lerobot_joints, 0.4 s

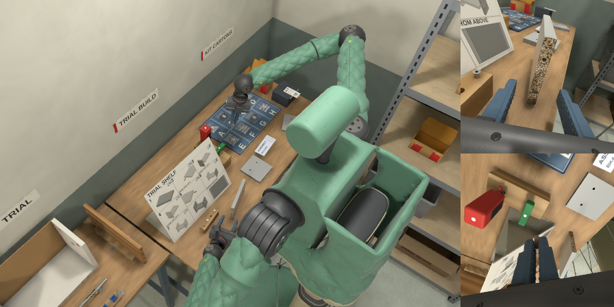R joints 94 66 -115 124 -91 58 103, 601 -280 1120, 0 29 -96, -75 -63 -19, 6. L joints -2 50 -61 119 -43 8 -118, 356 33 877, 31 -92 -24, -95 -32 1, 56. Torso joints 934. Base. Camera -150 740 2596, 35 -47 -81, -77 -63 4
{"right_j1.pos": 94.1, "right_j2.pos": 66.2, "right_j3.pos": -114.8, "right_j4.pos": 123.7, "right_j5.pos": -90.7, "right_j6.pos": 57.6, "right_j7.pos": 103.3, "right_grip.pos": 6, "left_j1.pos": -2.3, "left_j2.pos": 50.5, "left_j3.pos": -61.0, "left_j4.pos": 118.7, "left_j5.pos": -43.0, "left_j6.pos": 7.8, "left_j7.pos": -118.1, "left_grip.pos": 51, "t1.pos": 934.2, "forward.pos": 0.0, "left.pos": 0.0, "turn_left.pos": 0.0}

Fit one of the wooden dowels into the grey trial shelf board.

{"right_j1.pos": 94.1, "right_j2.pos": 66.1, "right_j3.pos": -114.8, "right_j4.pos": 123.6, "right_j5.pos": -90.6, "right_j6.pos": 57.6, "right_j7.pos": 103.3, "right_grip.pos": 0, "left_j1.pos": -2.3, "left_j2.pos": 49.8, "left_j3.pos": -61.0, "left_j4.pos": 118.4, "left_j5.pos": -43.1, "left_j6.pos": 7.2, "left_j7.pos": -118.4, "left_grip.pos": 51, "t1.pos": 934.2, "forward.pos": 0.0, "left.pos": 0.0, "turn_left.pos": 0.0}
